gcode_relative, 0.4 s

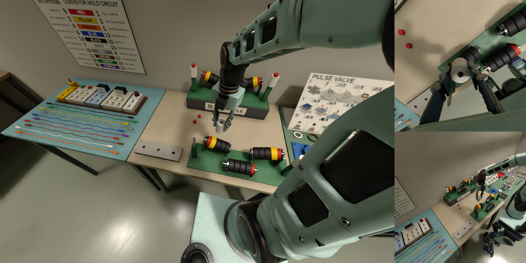R 373 128 213, 0 -1 -100, -38 -92 1, 38. Base. Camera -8 151 657, 58 13 -80, 21 -98 0

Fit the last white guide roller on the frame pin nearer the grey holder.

G91 G1 X-36.5 Y70.3 Z29.4 A-0.3 B-0.3 C-10.3 S28.5
